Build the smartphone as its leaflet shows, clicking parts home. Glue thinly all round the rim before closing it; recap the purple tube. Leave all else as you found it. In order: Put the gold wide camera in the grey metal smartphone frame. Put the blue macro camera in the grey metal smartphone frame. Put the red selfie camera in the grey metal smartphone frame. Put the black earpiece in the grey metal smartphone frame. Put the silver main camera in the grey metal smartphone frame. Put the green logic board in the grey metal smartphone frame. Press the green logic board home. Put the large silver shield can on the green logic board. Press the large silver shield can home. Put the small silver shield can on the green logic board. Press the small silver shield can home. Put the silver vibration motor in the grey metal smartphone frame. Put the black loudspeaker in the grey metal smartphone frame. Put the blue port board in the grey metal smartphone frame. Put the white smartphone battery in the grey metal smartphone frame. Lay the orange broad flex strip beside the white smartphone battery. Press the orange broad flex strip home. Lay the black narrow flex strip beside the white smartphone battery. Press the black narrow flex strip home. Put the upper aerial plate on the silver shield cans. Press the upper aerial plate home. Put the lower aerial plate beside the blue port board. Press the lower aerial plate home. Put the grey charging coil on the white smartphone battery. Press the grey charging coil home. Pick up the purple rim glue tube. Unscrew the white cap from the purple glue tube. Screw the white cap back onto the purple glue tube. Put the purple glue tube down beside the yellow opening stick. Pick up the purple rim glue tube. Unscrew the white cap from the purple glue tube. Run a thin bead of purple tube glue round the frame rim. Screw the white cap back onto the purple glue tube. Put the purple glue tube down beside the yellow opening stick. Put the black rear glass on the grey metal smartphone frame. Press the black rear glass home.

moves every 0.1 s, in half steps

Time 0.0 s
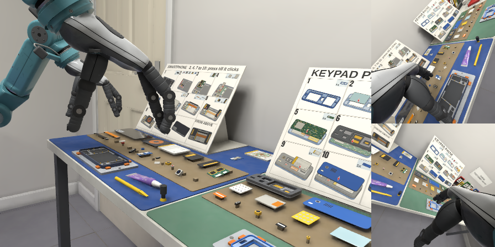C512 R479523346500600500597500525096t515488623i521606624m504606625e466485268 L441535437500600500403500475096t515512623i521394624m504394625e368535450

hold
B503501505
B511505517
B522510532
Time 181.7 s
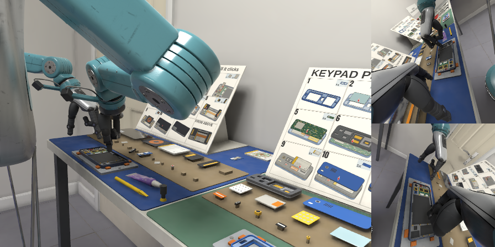C512 R453556432500600500493500600000t522545581i517549625m506544574e498506348 L425556470500600499405500531058t515505624i515406627m506456574e333494493

L536498518500528500500t500489500i500507499
Ri500499500 L542498522500534500500t500490494i500508490
L545498523500536500500t500488487i500510485
R498500500 L547498523500538500500t500488483i500510483
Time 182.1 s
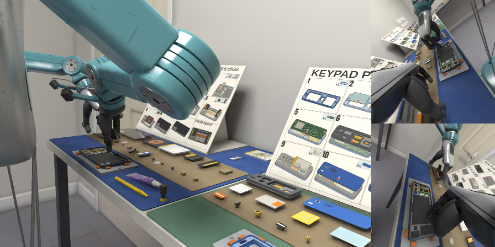C512 R453556432500600500493500600000t522544581i517548624m506544574e498506348 L434556474500600499415500553037t516489616i516419614m506456574e343497495

L549496523500538498500t501490487i501509490
L547496523500538498500t501489493i501510496
L547498525500536500500t501490497i501510499
L547498525500538500500t501489499i501511500
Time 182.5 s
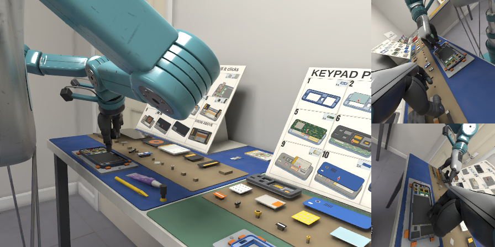C512 R453556432500600500493500600000t522544581i517548624m506544574e498506348 L443555480500600499432501574018t517477606i517431608m506456574e357501496

L549498523500538500500t501492500i501505500
L538498518500530500500i501504500
Lt500501500
R500500500 Lt499506500i500504499m500500498
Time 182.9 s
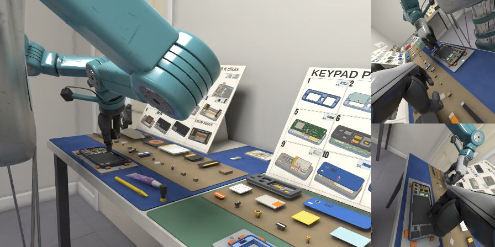C512 R453556432500600500493500600000t522544581i517548624m506544574e498506348 L450555482500600498446502584011t517472606i518436608m506457574e370501496

Lt500502500i500501500m501500500
R500500500500500498500 Lt500499500
Lt500497499i500501499m500500499
R500500500 L506506503500506498500t500498500i499500500m500500501
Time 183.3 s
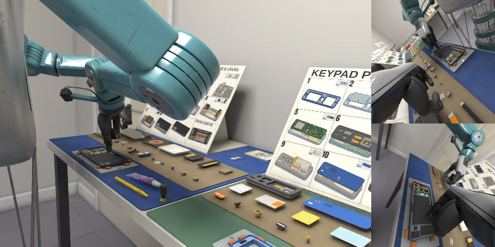C512 R453556432501600500493500600000t522544581i517548624m506544574e498506348 L449555483500600499446501584010t517472606i518437607m506457573e370501496

L519516510500514498500t500499500i500501500
L521526510500516500500t500498500i500502500m500500499
L513532505t500499500i500501500m500499500
L502528502t500499500i500499500
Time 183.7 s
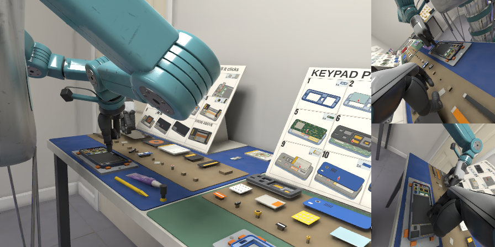C512 R453556432501600500493500600000t522544581i517548624m506544574e498506348 L453561484500600498453502588008t517470606i518438608m507456573e376503494

L500516500m500500501
hold
hold
hold
hold
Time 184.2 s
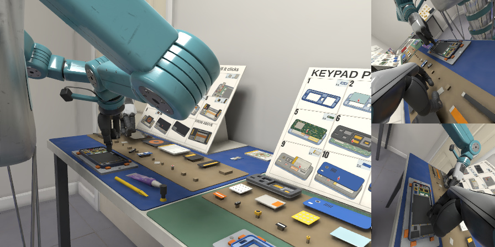C512 R453556432501600500493500600000t522544581i517548624m506544574e498506348 L453562484501600499453502588008t517470606i518437608m507457574e376503494

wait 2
L498512500500502500500
L498522500
L500524498500502500500
L500520498
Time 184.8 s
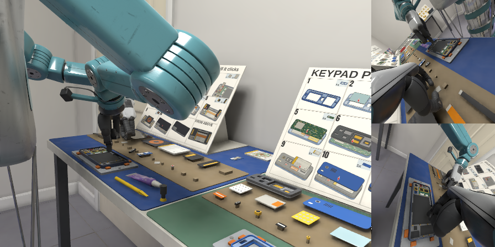C512 R453556432501600500493500600000t522544581i517548624m506544574e498506348 L452565484500600498454502589008t517470606i518437608m507457574e377504493

L500514498
L500508500
L500504500
L500504500
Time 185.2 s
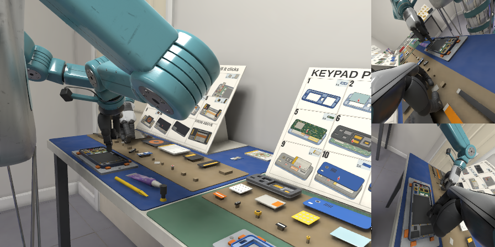C512 R453556432501600500493500600000t522544581i517548624m506544574e498506348 L452568484501600499454502589008t517470606i518437608m507457574e377505492

hold
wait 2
Lt500495500i500505500
hold
hold
